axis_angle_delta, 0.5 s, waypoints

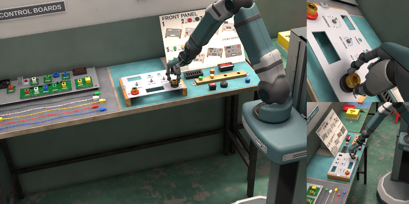R 299 -479 79, 0 1 -100, 41 -91 -1, 1, tips 1 37 124, 29 60 125, 7 45 68. Base. Camera 742 1171 1117, -16 -81 -56, -97 24 -6

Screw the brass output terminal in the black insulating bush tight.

position: 0.0 0.0 0.0; rotation: -0.78 0.15 0.61 0.7; gripper: 0.0; thumb: 1.4 0.9 -0.3; index: -0.7 -1.0 -0.3; middle: 0.0 0.0 0.0
base: 0.0 0.0 0.0
